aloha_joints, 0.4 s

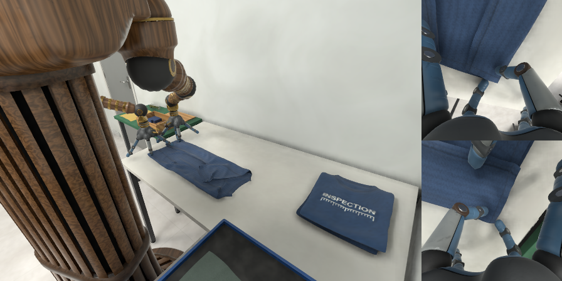R joints -10 71 -103 36 89 -71 9, 765 113 19, -5 -4 -100, 78 62 -7, 30, tips 0 -25 178, 146 0 157, 0 24 178, -146 0 157. L joints 52 73 -118 106 68 -68 101, 561 216 19, -6 -4 -100, -78 -62 7, 29, tips 0 25 179, 144 0 159, 0 -24 178, -143 0 160. Torso joints 441. Base. Camera -422 -579 694, 83 31 -47, 31 -95 -8
[0.904, 1.272, -2.067, 1.854, 1.185, -1.193, 1.758, 0.15, 0.000, 0.025, 0.179, 0.144, 0.000, 0.159, 0.000, -0.024, 0.178, -0.143, 0.000, 0.160, -0.169, 1.240, -1.789, 0.622, 1.553, -1.241, 0.157, 0.15, 0.000, -0.025, 0.178, 0.146, 0.000, 0.157, 0.000, 0.024, 0.178, -0.146, 0.000, 0.157, 0.441, 0.000, 0.000, 0.000]

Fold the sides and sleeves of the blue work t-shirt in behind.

[0.904, 1.269, -2.069, 1.851, 1.183, -1.192, 1.758, 0.10, 0.000, 0.020, 0.179, 0.147, 0.000, 0.157, 0.000, -0.020, 0.179, -0.146, 0.000, 0.157, -0.170, 1.239, -1.790, 0.621, 1.552, -1.238, 0.157, 0.11, 0.000, -0.021, 0.178, 0.146, 0.000, 0.158, 0.000, 0.020, 0.178, -0.146, 0.000, 0.158, 0.440, 0.000, 0.000, 0.000]
